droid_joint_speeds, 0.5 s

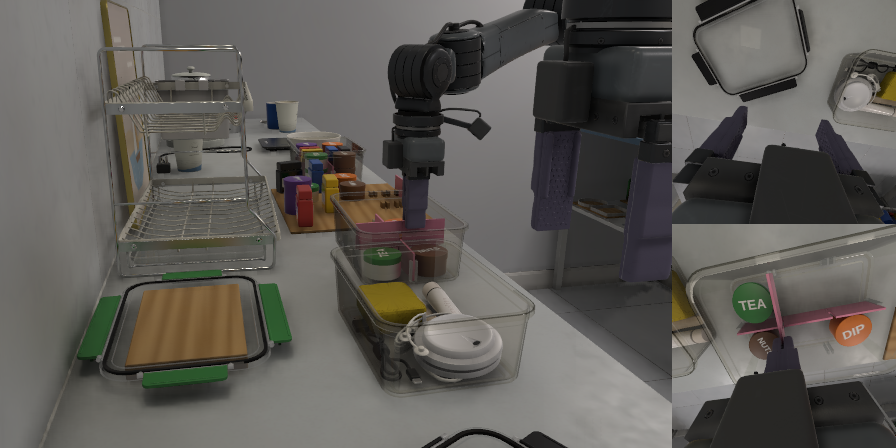R joints 2 -1 -30 80 -1 -82 32, 382 -49 74, 0 0 -100, -2 -100 0, 2. L joints 3 3 20 98 8 -102 -29, 419 409 197, 0 0 -100, 0 -100 0, 94. Torso joints 757. Base. Camera 674 758 324, -20 -93 -29, -98 21 0

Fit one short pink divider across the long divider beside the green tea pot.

[0.00, 0.00, 0.01, -0.02, 0.00, 0.02, 0.00, 1.00, 0.00, 0.00, 0.00, 0.00, 0.00, 0.00, 0.00, 0.00, 0.000, 0.000, 0.000, 0.000]
